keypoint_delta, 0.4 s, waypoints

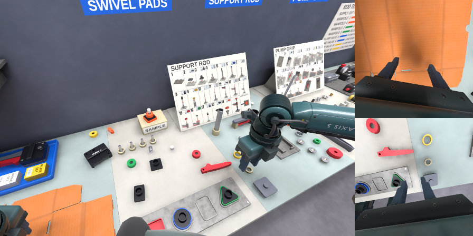R 220 431 285, 0 100 -1, 91 0 41, 35. L -377 475 79, -22 98 -4, -9 2 100, 76. Base. Camera 538, 0 65 76, 100 0 0

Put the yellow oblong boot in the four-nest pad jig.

R500500500500500500500500500 L410499441519504504500502504 B500500500
